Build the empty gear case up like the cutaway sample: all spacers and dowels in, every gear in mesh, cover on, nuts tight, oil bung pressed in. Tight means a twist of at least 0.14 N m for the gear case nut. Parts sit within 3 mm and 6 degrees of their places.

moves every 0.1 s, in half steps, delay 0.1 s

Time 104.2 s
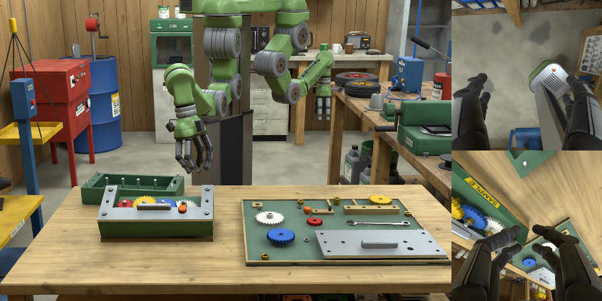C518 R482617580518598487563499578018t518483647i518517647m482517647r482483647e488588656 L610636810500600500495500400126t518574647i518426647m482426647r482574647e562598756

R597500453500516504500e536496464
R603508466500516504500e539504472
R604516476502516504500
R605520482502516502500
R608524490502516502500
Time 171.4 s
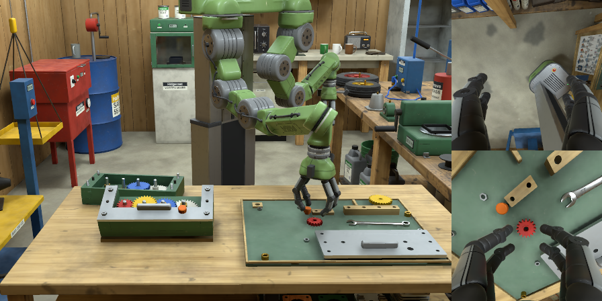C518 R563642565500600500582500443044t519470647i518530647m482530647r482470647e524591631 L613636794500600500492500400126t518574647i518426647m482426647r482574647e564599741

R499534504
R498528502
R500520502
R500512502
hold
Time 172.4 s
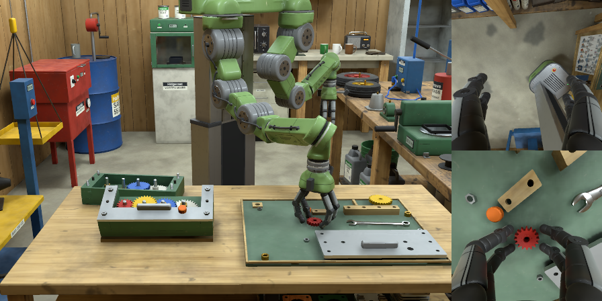C518 R563651566500600500582500443036t519475647i518527647m482528647r482473647e523594632 L613636794500600500492500400126t518574647i518426647m482426647r482574647e564599741

Rt500506500i500495500m500494500r500505500
Rt500506500i500495500m500494500r500505500
Rt500506500i500495500m500494500r500505500
Rt500501500i500495500m500494500r500505500
Rt500504499i500496499m500495499r500504499
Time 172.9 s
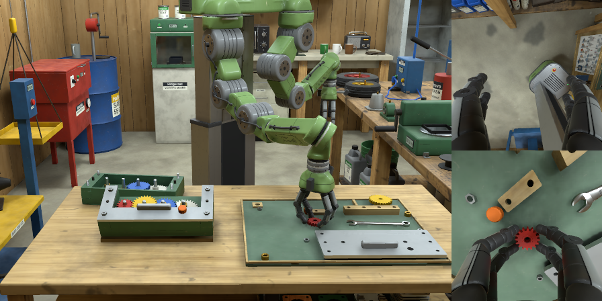C518 R563651566500600500582500443025t519481648i518522647m482523647r482478647e523594632 L613636794500600500492500400126t518574647i518426647m482426647r482574647e564599741

Rt500506497i500493497m500492497r500507497
hold
R498496500
R498490500t499504499r500507498
R498480500
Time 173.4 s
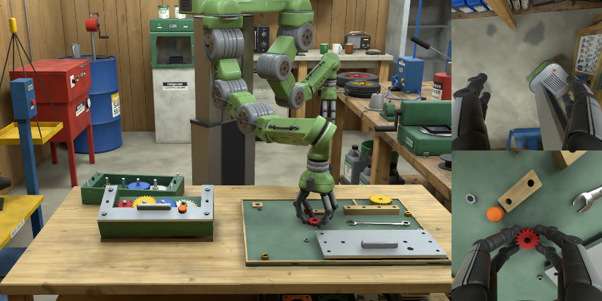C518 R563651566500600500582500443023t519482646i518521646m482523647r482479646e523594631 L613636794500600500492500400126t518574647i518426647m482426647r482574647e564599741

R498474502
R498476502
R500486502
hold
hold
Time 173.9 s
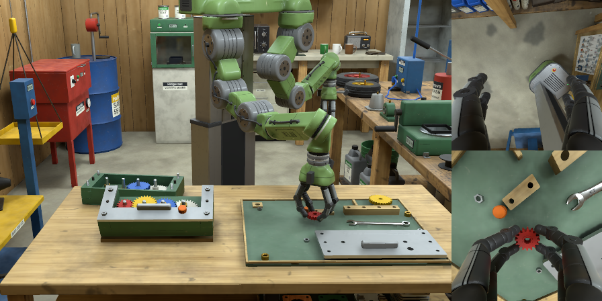C518 R563646566500600500582500443023t518482647i518521646m482523647r482479646e524592631 L613636794500600500492500400126t518574647i518426647m482426647r482574647e564599741

hold
R474486501498488500500e487494508
R448472503498478500500
R428462506500472500500
R418458505502466500500
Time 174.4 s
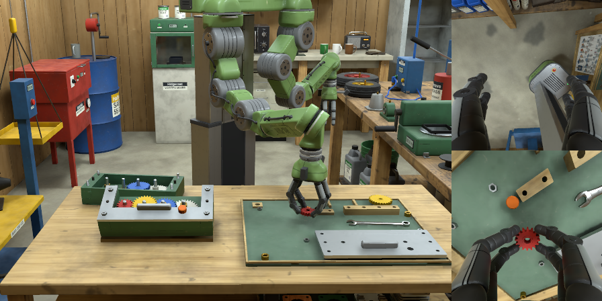C518 R554641566500600499589499455023t518482647i518521646m482523647r482479646e518591634 L614636794500600500492500400126t518574647i518426647m482426647r482574647e564599741

R414454504502464500500
R411454502500464502500
R409456502500464502500
R407456502502464502500
R403456501502464502500
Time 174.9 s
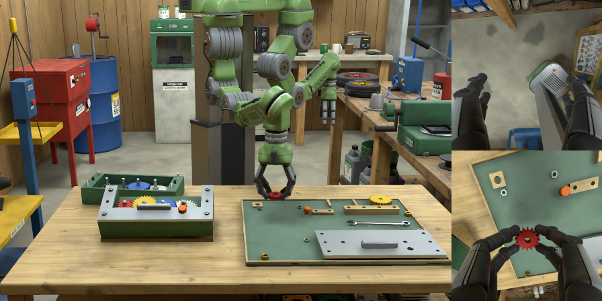C518 R530629567501600500599499488023t518482647i518521646m482523647r482479646e508585639 L613636794500600500492500400126t518574647i518426647m482426647r482574647e564599741

R401456499500466502500
R401460501500466502500e468474504
R401462501502466502500e470484500
R399464499502468502500e469488496
R397468502500468502500e469488494
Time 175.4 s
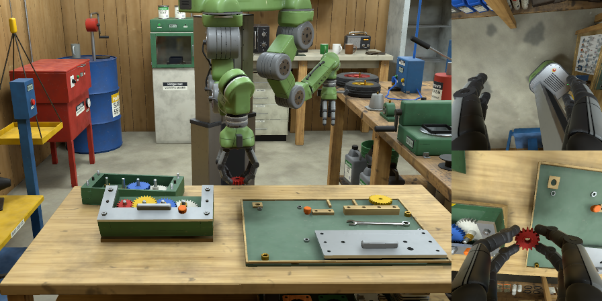C518 R503618567501600500598499520023t518482647i518521646m482523647r482479646e499579640 L613636794500600500492500400126t518574647i518426647m482426647r482574647e564599741

R396480504500468502500e467490498 Le500502500
R394492508500470502500e466498499
R395496512500470502500e466500501
R395498516500470502500e466500503
R398498524500470502500
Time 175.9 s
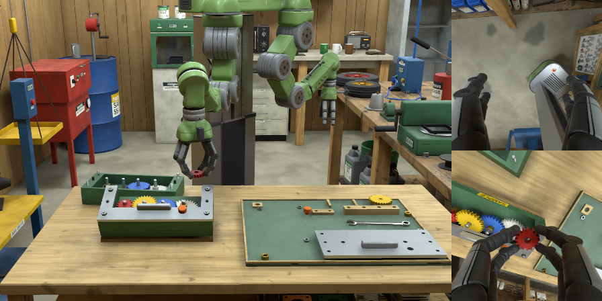C518 R474616569501600500588499548023t518482647i518521646m482523647r482479646e489578640 L613636794500600500492500400126t518574647i518426647m482426647r482574647e564599741

R402500533500470502500
R405500543500472502500e472506518
R408500553500472500500e473512522
R413502560500470500500e477508527
R418504562500468502500e479506527
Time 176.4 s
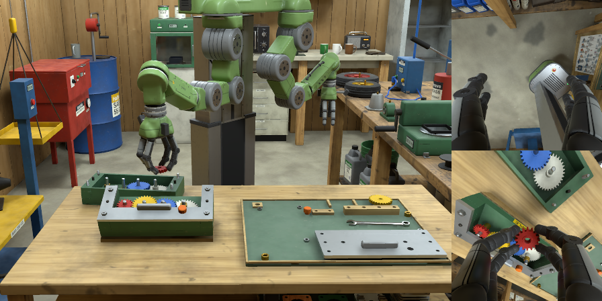C518 R448616582501600500571499570023t518482647i518521646m482523647r482479646e481579646 L613636794500600500492500400126t518574647i518426647m482426647r482574647e564599741

R420514563500468502500i499495499m499492498r499507498e479512525
R420522563502468502500e481516525 Le500498500
R422526563502468502500
R422528563500466502500
R424530563500466502500
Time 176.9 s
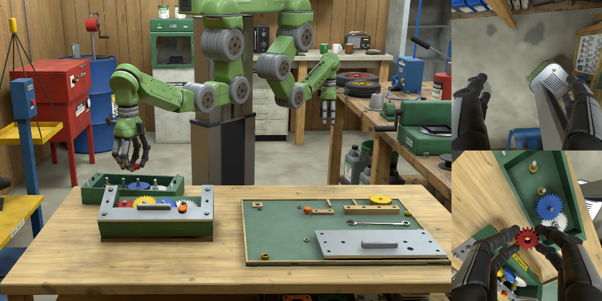C518 R426622599501600500546500589023t518482647i518521646m482523647r482479646e476583653 L613636794500600500492500400126t518574647i518426647m482426647r482574647e564599741

R428532562500466502500
R429532560500464500500
R433530555500466502500
R445526544500472502500
R460520532500478502500
